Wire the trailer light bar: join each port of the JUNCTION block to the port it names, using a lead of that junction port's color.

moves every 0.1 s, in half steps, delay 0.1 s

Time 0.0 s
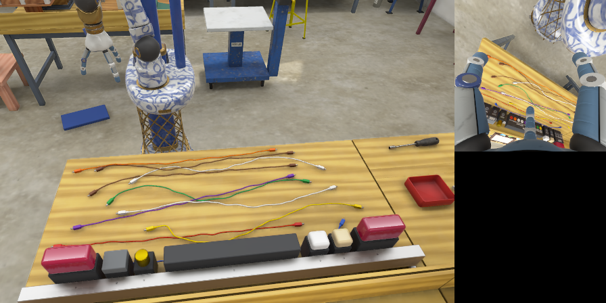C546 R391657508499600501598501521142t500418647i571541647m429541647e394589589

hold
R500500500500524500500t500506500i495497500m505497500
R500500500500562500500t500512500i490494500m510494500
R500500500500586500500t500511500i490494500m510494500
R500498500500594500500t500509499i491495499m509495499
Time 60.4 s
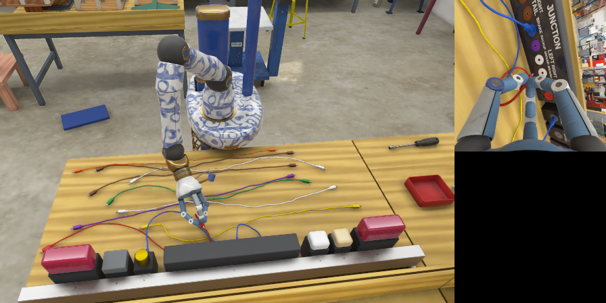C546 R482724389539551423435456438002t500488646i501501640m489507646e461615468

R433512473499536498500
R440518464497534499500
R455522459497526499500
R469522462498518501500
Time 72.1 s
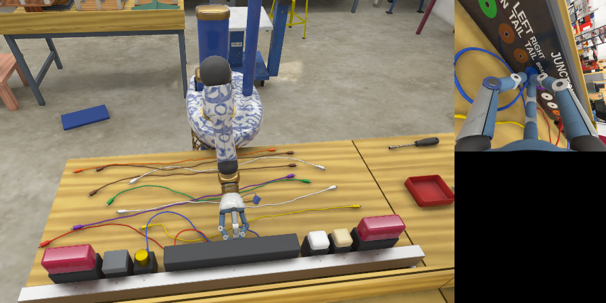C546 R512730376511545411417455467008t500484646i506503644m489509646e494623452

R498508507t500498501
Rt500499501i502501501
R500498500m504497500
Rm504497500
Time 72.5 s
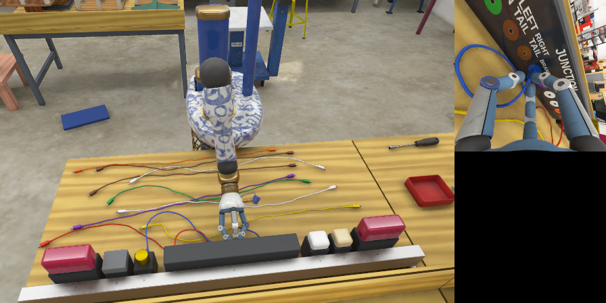C546 R512731377511545411417455467012t500481646i510505647m489507646e493624452

Rm504497500
R500498500t500505498i494496497m505497497
R501496497t500515493i482489489m516491488
R501494496t500513494i484491491m513493490
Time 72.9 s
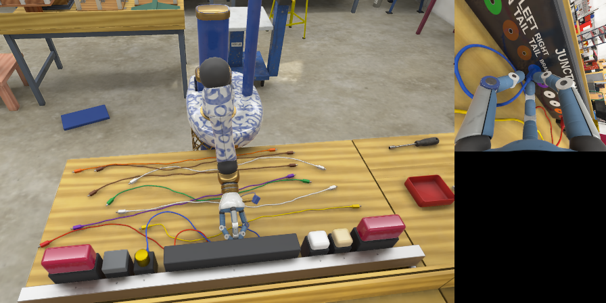C546 R512731377511545411417455467008t500483646i510505645m493504646e493624452

R502494493t500508497i489494494m512494493
R502496489499498498500t500508497i489494494m513494492
R503498484t500509496i488494493m515493491
R505498483t500510495i488493492m516493490
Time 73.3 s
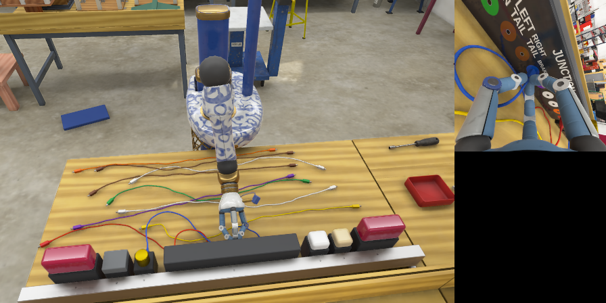C546 R511730376511545411417456467004t500486645i506503644m492503646e493623452

Rt500511495i487493492m518492489
R505498483498500501500t500512494i486492491m519492488
Rt500513494i485492490m520491487
Rt500513493i485491489m521491486
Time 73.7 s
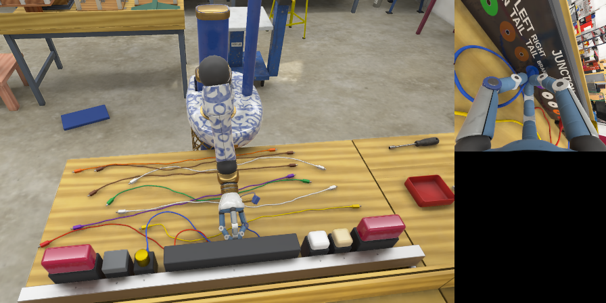C546 R511730376511545412417455467003t500486645i505503644m491502646e493623452

Rt500514492i484491488m522490485
R505500485t500515492i483490487m523490484
R503500486
R503500490t500510495i490494492m516494489
R501500497t500500499i503502499m501502497
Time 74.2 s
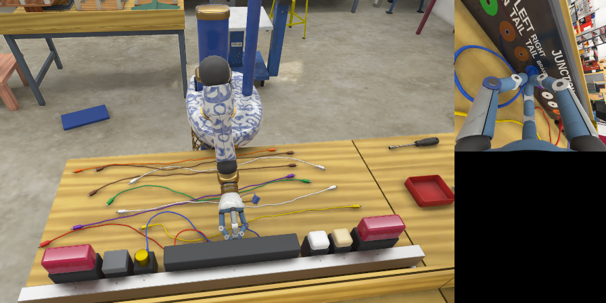C546 R511730376511545411417455467003t500486645i505503644m491502646e493623452

R500500500t500492502i513507503m491508501
R498494505t500491502i515508503m489509501
R496478518t500491503m488509503
R495460534t500497501i506503501m495504501
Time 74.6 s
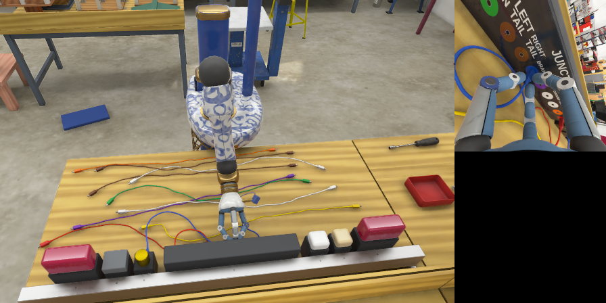C546 R511730377512545411417455467019t500480646i514508645m485508646e493623452

R493448556
R489448574i500500501m501499500
R488458579
R491470569i499500500
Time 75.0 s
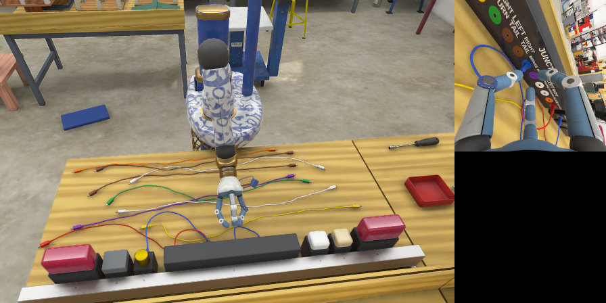C546 R510719388512545411417455467030t500477647i520511646m480512647e492612461

R494484543
hold
hold
hold
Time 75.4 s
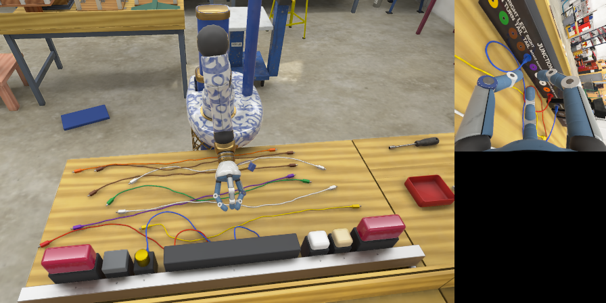C546 R508715398512544411417455467028t500477647i519511647m481511647e492607467

B500499500
B500492500
B500479500
B500467500
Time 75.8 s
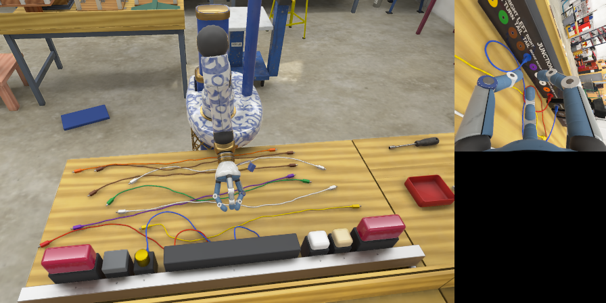C546 R508715398511545411417455467028t500477647i519511646m481511647e490607467

B499463500
B499466500
B500477500
B500491500
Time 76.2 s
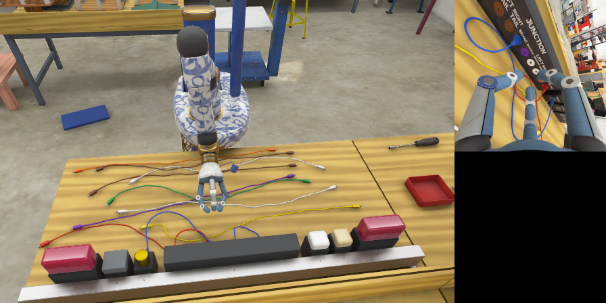C546 R491715396512544411417455467028t500477647i519511646m481511647e473607465

hold
hold
hold
hold
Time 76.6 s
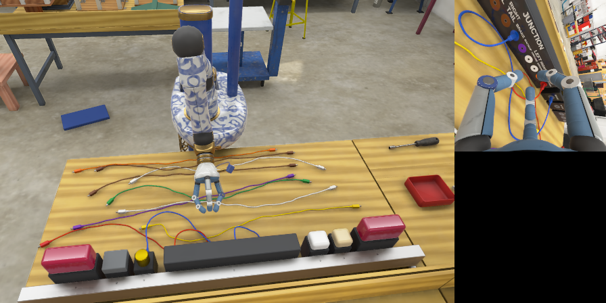C546 R490715396512545411417455467028t500477647i519511646m481511647e473607465

hold
R463502498
R426504495
R404506492
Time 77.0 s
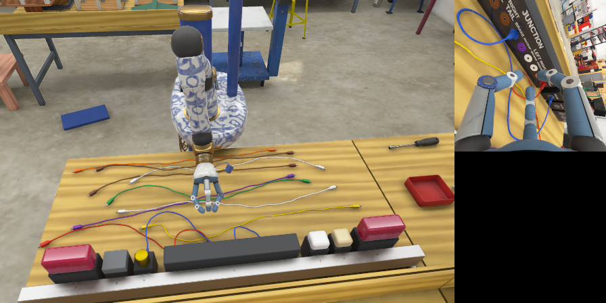C546 R485716396511544411417455467028t500477647i519511646m481511647e469607465

R395506491
R391506493
R393504492498504501500
R398506494491516499500
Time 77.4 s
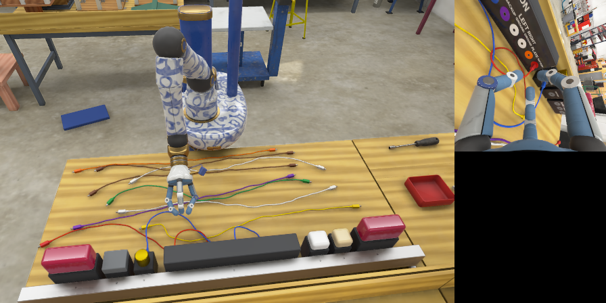C546 R462717394511544411416456467028t500477647i519511646m481511647e455609466

R404508494484528497500
R404508494482534498500
R402506495483536500500
R400506494485536501500
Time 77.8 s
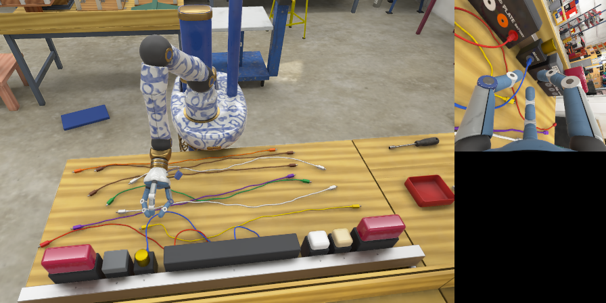C546 R443718392496536407412455486028t500477647i519511646m481511647e449615463

R399506492490538502500
R399506490494538500500
R399506490497538499500
R399504490504538499500
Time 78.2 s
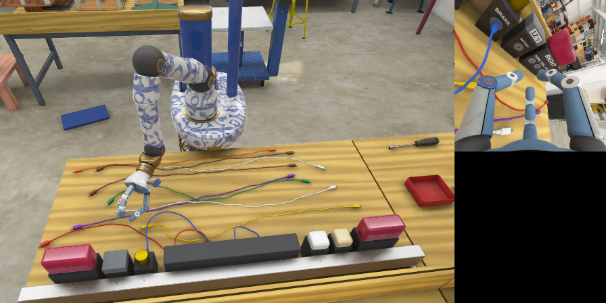C546 R420720391471528409412454514028t500477647i519511646m481511647e443621461

R400502489509538497500
R402502489512538493500
R404502488514536491500
R408502487517534488500
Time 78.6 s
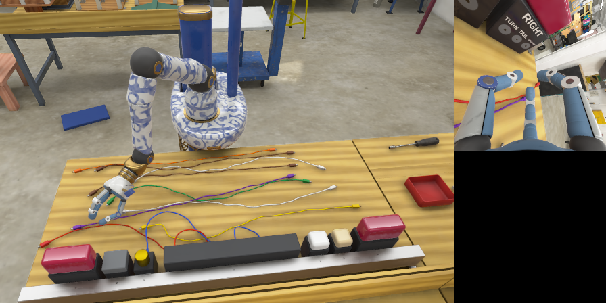C546 R394721389445535424419455537028t500477647i519511646m481511647e442622461

R412506485518534485500
R419514481518532485500
R426522478517530483500
R442530476514522484500
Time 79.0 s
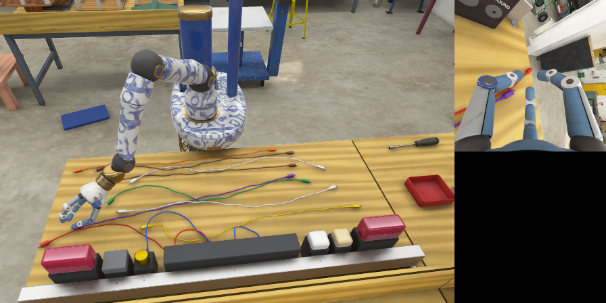C546 R376724386434548442425457549028t500477647i519511646m481511647e443624458

R461532476509514488500
R481522483
hold
hold
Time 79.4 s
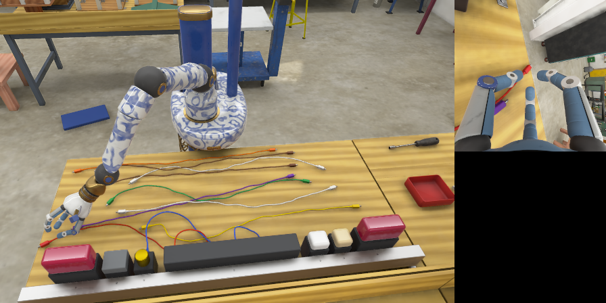C546 R366730383432557454427459555028t500477647i519511646m481511647e445633452

hold
hold
hold
R482510492
R464522483
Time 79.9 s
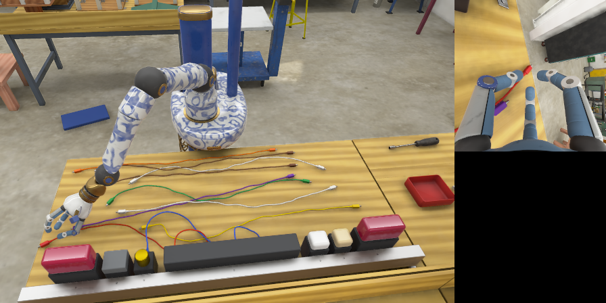C546 R366730383432557454427459555028t500477647i519511646m481511647e445633452

R458530479
R461530480t500503500i498499500m503499500
R473528484t500509500i493496500m508496500
R485526493t500506500i496498500m504498500
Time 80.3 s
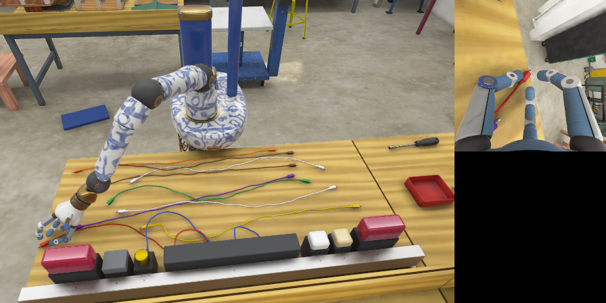C546 R358736379432558454427459555027t500478647i519511646m481511647e441642449

R495518498t500505498i494496497m506496497
R499510498t500502500i498499500m502499500
R500510500t500504500i497498500
R498510501t500498501m498500501
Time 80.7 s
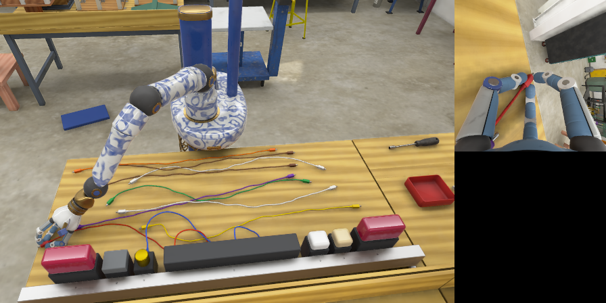C546 R356740377432557454427459555013t500486646i513507645m487508646e439647448

R498512501i497498501
Rt500501500i499499499m502496499
Rt500504499i495497497m505494497
Rt500505498i494497495m507493496
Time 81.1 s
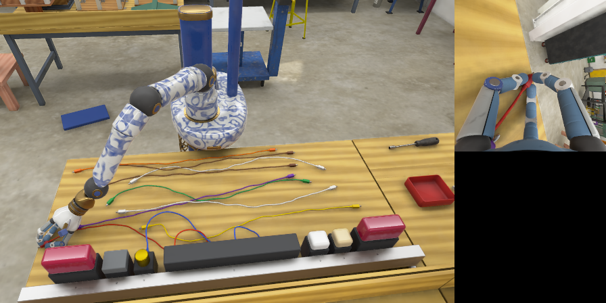C546 R356741377432557453428459556011t500487645i511506647m488510646e439648448

R499498503i495497497m507492496
R499484503t500503499
R499462503t500503499i500500501m505493497
R501452502t500502500i503502502m502495499
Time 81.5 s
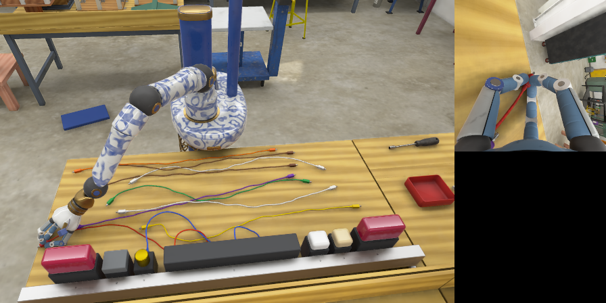C546 R356739377432557454427459555005t500488646i505503643m490509646e440644449

R500468500m501495499
R500488500i503502501
R500498500
hold
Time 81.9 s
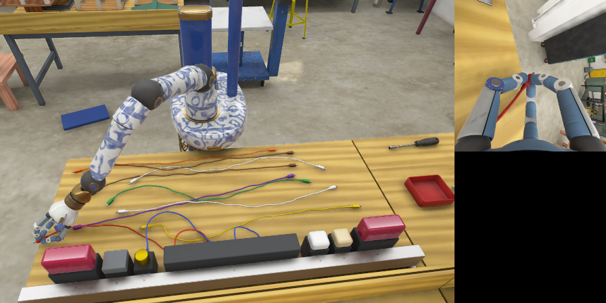C546 R356733377432557454427459555008t500487647i508504644m488508647e441642449

R503496501t500505498i499499500m504495498
R513480506t500506497i497498499m505495497
R526466514499498503500m506494496
R540470517493488509500t500506497i497498498
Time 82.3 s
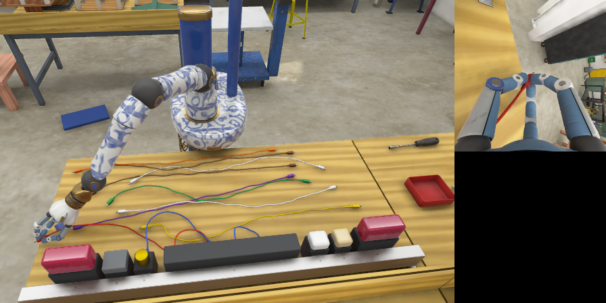C546 R357731378432557454427459555008t500487646i508504644m488509647e442640450

R549480512488476515500t500506497i497499498m507492495
R558488507485470516500t500508497i496498498m508491495e465472538
R563494505485468516500t500509496i496498498m509490494
R565498504484466514500t500510495i495497497m511490493
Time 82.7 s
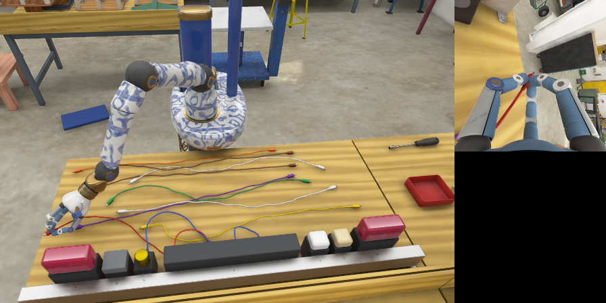C546 R368726380435547440424456548005t500488646i505503642m489509646e437630458

R563500505485466512500t500511494i494496496m513488492
R565500504486464507500t500512493i493496495m514487490
R570498504489462506500m514487491
R570498506493462505500
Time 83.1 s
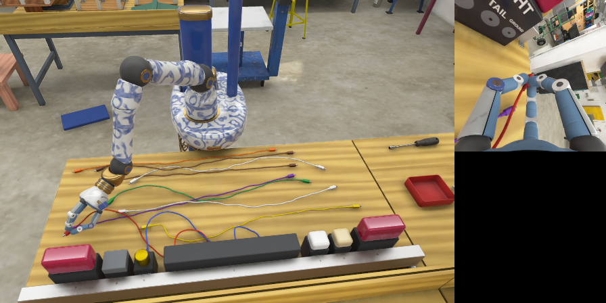C546 R385725381452533419416454530003t500489646i503502642m490509646e431629463

R572498504498462501500i494496496
R571500502504462499500
R570500498508462499500
R568502493510462498500
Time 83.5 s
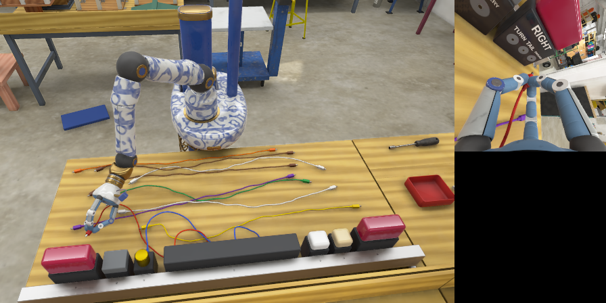C546 R399724381473532409412454509003t500489646i503502642m490509646e429627465

R564506488515464499500
R559512481519466500500
R555516476520468501500
R545520471515474501500t500512494m513486490
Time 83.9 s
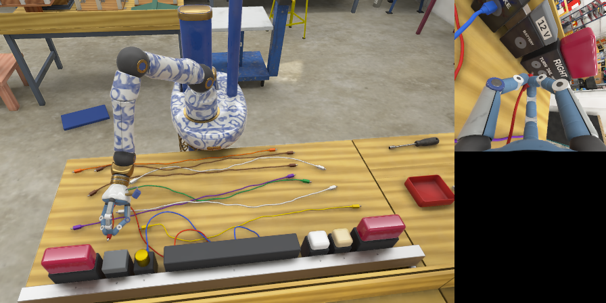C546 R414725378498542409413455481003t500489646i503502642m490509646e430625467

R536522470511482500500
R520514480t500510495i496498498m511487492
Rt500508496i499499499m508489493
hold
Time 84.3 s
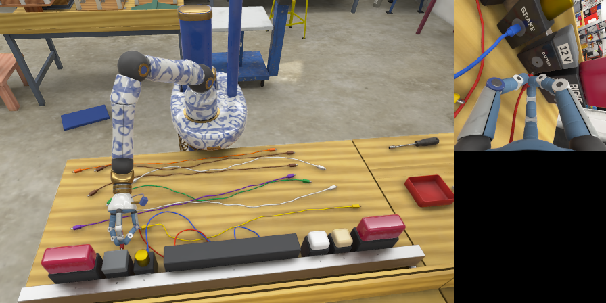C546 R423730373511549413417457465003t500489646i503502642m490509646e431627464

Rm508488494
hold
hold
hold
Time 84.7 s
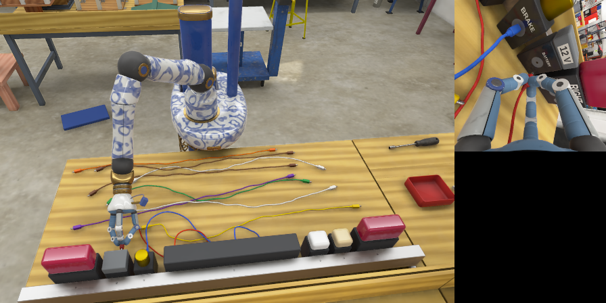C546 R423729373511549413417457466004t500488646i504502642m489509646e431627464

R505500485503502501500
R511498472507504502500
R512498470507506502500
R510498475504504501500
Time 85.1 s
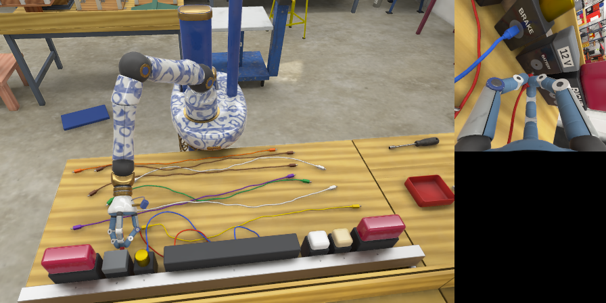C546 R424730370509551414417457465004t500488646i504502642m489509647e432627463

R507500483502502499500
R502500487
R500500489
R502500489
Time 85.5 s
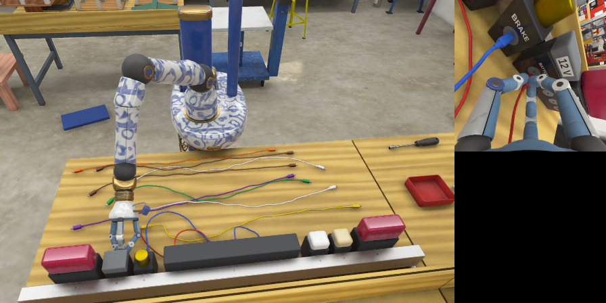C546 R425730365507553415416458466004t500488646i504502642m489509647e434628461

R502500489
R502500489t500509495m510488492
R502500489t500511495i497498499m512487492
R503500490t500512494i496497498m513486491
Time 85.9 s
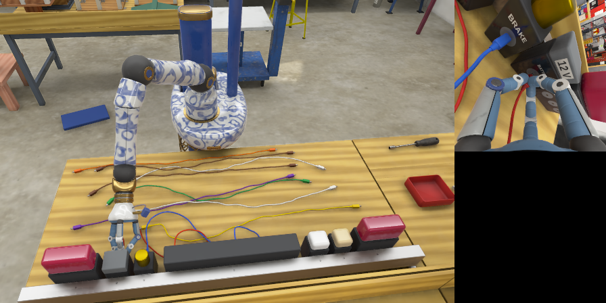C546 R425730364507553416416458466003t500488646i503502642m489508646e434629460

Rt500513493i495497497m514486490
Ri496497497
hold
hold
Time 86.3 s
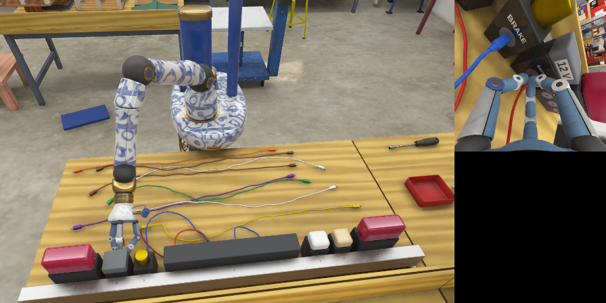C546 R425730364507553416416458467003t500488646i503501642m489508646e434629460

R503500497t500506497i498498499m507493496
R500500500t500499500i500500501m501500500
R500500500i501500500m499500500
Rt500499500i502501500m498500500
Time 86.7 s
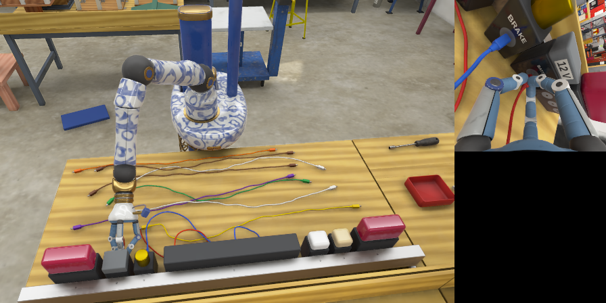C546 R425730364507553415416458467005t500487646i503501642m488508647e434628461

R500500500500498500500t500498500i503502500m498500500
R499502503501494502500t500497500i503502500m498501500
R497506514500494500500m498501499
R494508524500494500500t500502501i505503505m502498500
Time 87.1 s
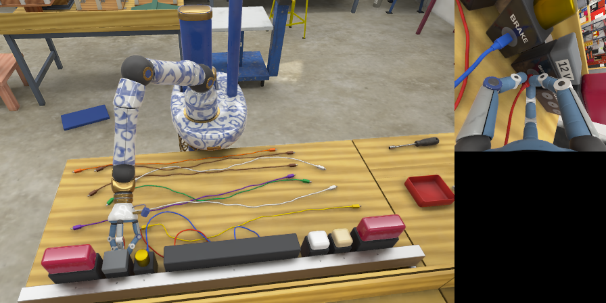C546 R425730364509553416417457464010t500484646i506503642m486509647e434629461

R493506517t500504501i504502505m503497500
R498500505t500504500i502501503
Rt500506500i497499501m504497500
Rt500506499i496498500m504497500
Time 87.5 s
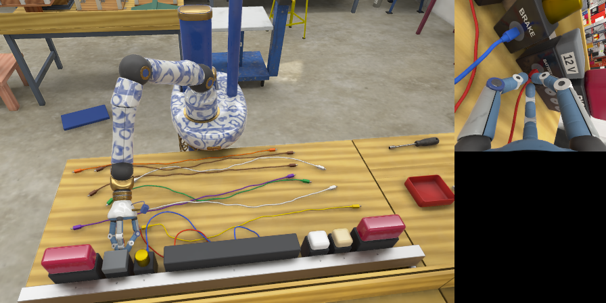C546 R424731367511553416418457462009t500487647i509505646m488507647e432629462

Rt500506500m504497500
R499498498t500506497i493496496m507496496
R501496496t500519489i479487484m522487484
R501494491t500529480i468481471m534480471
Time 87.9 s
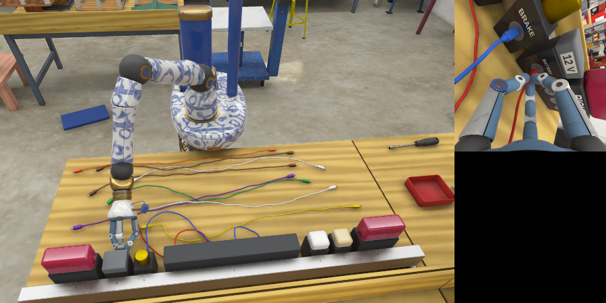C546 R424731367511553416418457463003t500491647i507504646m491506647e432628463

R503496486t500530479i466480468m535479468
R508498480t500526483i471483475m531482474
R509502478t500521487i477487482m526485480
R510502480t500517490i483491487m521488485
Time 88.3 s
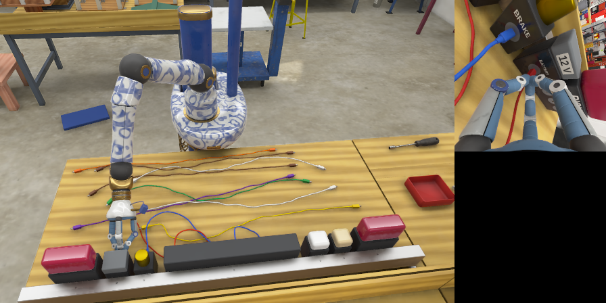C546 R424730366510553416418457463000t500493646i502501644m492504646e432628462

Rt500513493i488493492m516491490
Rt500509495i493496496m511494494
Rt500506497i497498499m507497497
Rt500507497i497498498
R508502482
